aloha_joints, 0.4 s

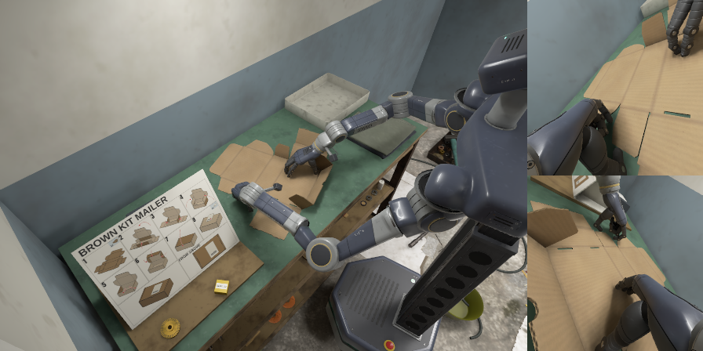R joints 31 63 -95 83 50 -46 23, 540 -28 844, 2 1 -100, 78 62 2, 96, tips 14 -12 123, 21 104 124, 3 110 123, -12 108 121, -28 106 101. L joints 36 55 -64 53 69 -49 -34, 654 212 829, 7 -5 -100, -81 57 -8, 30, tips 13 -15 107, 16 -77 107, 6 -43 75, -10 -40 66, -21 -39 60. Torso joints 595. Base. Camera 160 822 1840, 38 -56 -74, -83 -55 -1
[0.624, 0.951, -1.118, 0.916, 1.206, -0.860, -0.596, 0.31, 0.013, -0.015, 0.107, 0.016, -0.077, 0.107, 0.006, -0.043, 0.075, -0.010, -0.040, 0.066, -0.021, -0.039, 0.060, 0.546, 1.105, -1.665, 1.446, 0.870, -0.804, 0.395, 1.00, 0.014, -0.012, 0.123, 0.021, 0.104, 0.124, 0.003, 0.110, 0.123, -0.012, 0.108, 0.121, -0.028, 0.106, 0.101, 0.595, 0.000, 0.000, 0.000]

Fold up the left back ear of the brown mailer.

[0.631, 0.987, -1.146, 0.975, 1.204, -0.882, -0.518, 0.30, 0.018, -0.017, 0.107, 0.016, -0.078, 0.107, 0.006, -0.043, 0.075, -0.010, -0.040, 0.066, -0.021, -0.039, 0.059, 0.543, 1.099, -1.673, 1.433, 0.880, -0.804, 0.386, 1.00, 0.015, -0.012, 0.123, 0.021, 0.106, 0.124, 0.004, 0.107, 0.124, -0.012, 0.108, 0.121, -0.028, 0.106, 0.101, 0.593, 0.000, 0.000, 0.000]
